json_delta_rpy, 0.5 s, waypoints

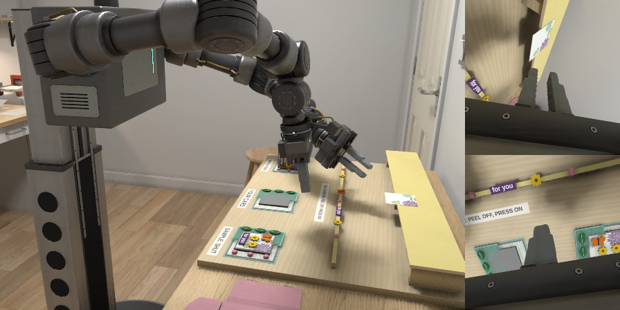R 575 -127 112, 19 -1 -98, -4 -100 0, 0. L 711 -9 123, 73 -54 -41, 47 -3 88, 16. Base. Camera 603 -1050 474, -20 93 -30, 98 21 0

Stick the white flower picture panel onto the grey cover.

{"right": {"position": {"x": 96.5, "y": -42.5, "z": -20.1}, "rotation": {"roll": -0.4, "pitch": -7.8, "yaw": -1.1}}, "left": {"position": {"x": 33.5, "y": -22.7, "z": -44.3}, "rotation": {"roll": 0.0, "pitch": 0.0, "yaw": 0.1}}}
